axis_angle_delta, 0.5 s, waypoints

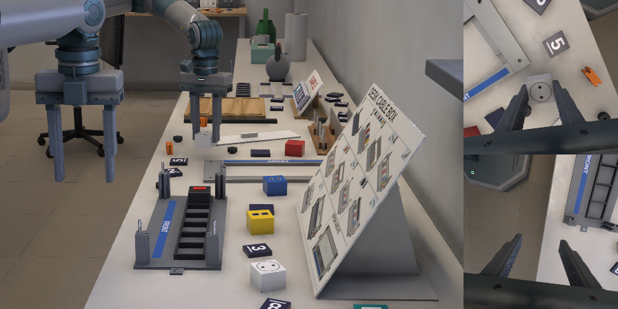R 445 -340 177, 0 1 -100, 99 11 0, 70. L 528 358 58, 0 0 -100, -97 26 0, 44. Base. Camera 819 -1407 533, -12 95 -28, 99 13 0

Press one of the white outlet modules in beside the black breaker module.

right position: 0.0 -0.1 0.0
left position: 2.3 -18.6 8.4; rotation: 0.04 0.00 1.00 9.7; gripper: 3.4
